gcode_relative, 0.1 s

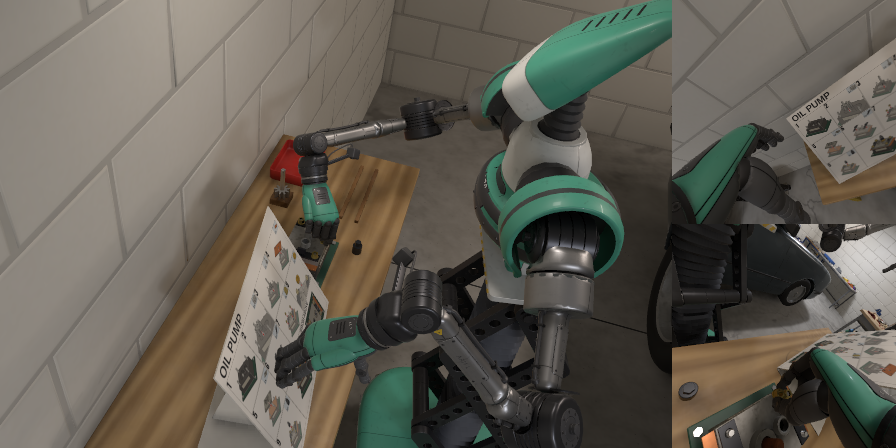R 409 -64 107, 1 1 -100, -44 90 1, 1, tips 15 35 124, 18 57 125, 7 45 63, -10 43 56, -22 42 51. L 373 465 342, 0 0 -100, -100 0 0, 96, tips 15 12 123, 21 -106 124, 4 -106 125, -13 -107 122, -28 -104 102. Base. Camera 390 1023 1132, 0 -74 -67, -99 -9 11

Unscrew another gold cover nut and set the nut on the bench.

T1 G91 G1 X-14.1 Y-2.9 Z-14.5 A0.3 B0.2 C-4.6 S0.0
